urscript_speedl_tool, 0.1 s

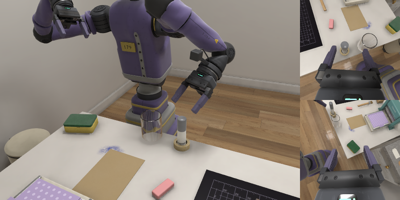R -244 174 753, 40 64 -66, -70 -25 -67, 68. L 77 334 566, -65 58 -49, -60 0 80, 68. Camera 459, -3 49 87, 100 6 0

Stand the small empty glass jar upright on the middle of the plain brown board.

speedl(in_tool([0.000, 0.000, 0.000, 0.00, 0.00, 0.00]), a=5) # right
rq_move(0) # right
speedl(in_tool([0.016, 0.200, 0.046, -0.16, -0.06, 0.14]), a=5) # left
rq_move(2) # left
